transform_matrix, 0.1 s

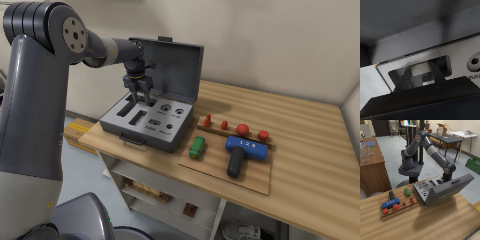R 413 464 49, -1 0 -100, 63 -77 0, 49. Camera 279 -179 517, 32 66 -67, 89 -46 -3
matrix: 0.774 0.633 -0.006 0.413 0.633 -0.774 -0.001 0.464 -0.005 -0.003 -1.000 0.049; gripper: 0.049

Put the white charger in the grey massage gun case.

matrix: 0.771 0.636 -0.006 0.413 0.636 -0.771 -0.001 0.464 -0.005 -0.003 -1.000 0.050; gripper: 0.039
